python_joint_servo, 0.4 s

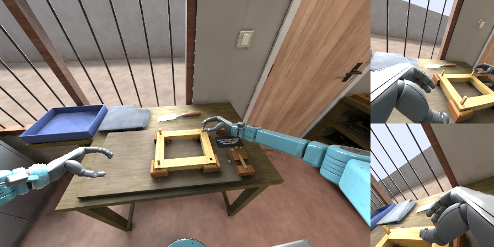R joints 58 49 -77 72 0 24 140, 591 -187 120, 6 95 -31, 100 -5 3, 25, tips 15 26 125, 21 67 126, 5 64 124. L joints -36 98 10 124 6 8 132, 404 231 181, -4 -82 -58, -100 5 0, 56, tips 15 -11 124, 21 -82 126, 4 -82 126. Torso joints 314. Base. Head -9 43. Camera 144 -11 576, 73 -11 -68, -15 -99 0
right.servo_j([1.014, 0.857, -1.344, 1.264, 0.003, 0.427, 2.447])
right.gripper.move(0.025)
right.move_thumb(0.015, 0.026, 0.125)
right.move_index(0.021, 0.067, 0.126)
right.move_middle(0.005, 0.064, 0.124)
left.servo_j([-0.624, 1.712, 0.170, 2.161, 0.104, 0.141, 2.309])
left.gripper.move(0.056)
left.move_thumb(0.015, -0.011, 0.124)
left.move_index(0.021, -0.082, 0.126)
left.move_middle(0.004, -0.082, 0.126)
torso.move(0.314)
base.move(0.000, 0.000, 0.000)
head.move(-0.151, 0.749)

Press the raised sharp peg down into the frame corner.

right.servo_j([1.034, 0.867, -1.387, 1.270, -0.010, 0.408, 2.478])
right.gripper.move(0.030)
right.move_middle(0.000, 0.075, 0.128)
left.servo_j([-0.644, 1.719, 0.193, 2.158, 0.112, 0.140, 2.309])
left.move_index(0.021, -0.083, 0.126)
left.move_middle(0.004, -0.083, 0.126)
torso.move(0.313)
